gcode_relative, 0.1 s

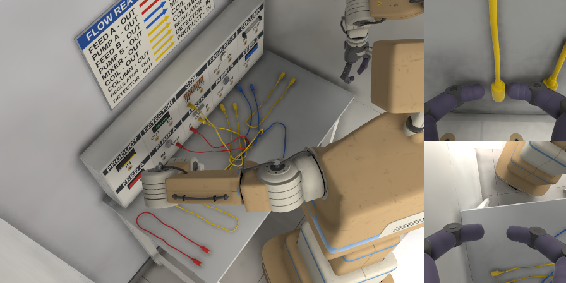R 405 -148 231, -19 -9 -98, -42 91 0, 22, tips 0 -20 130, 0 19 130. L 345 523 0, 34 32 -89, -68 73 0, 21, tips 0 20 130, 0 -18 130. Base. Camera -323 472 1390, 50 -8 -86, -31 -95 -9

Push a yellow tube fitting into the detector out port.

T1 G91 G1 X0.0 Y0.0 Z0.0 A0.0 B0.0 C0.0 S22.8
T2 G91 G1 X0.0 Y0.0 Z0.0 A0.0 B0.0 C0.0 S12.1
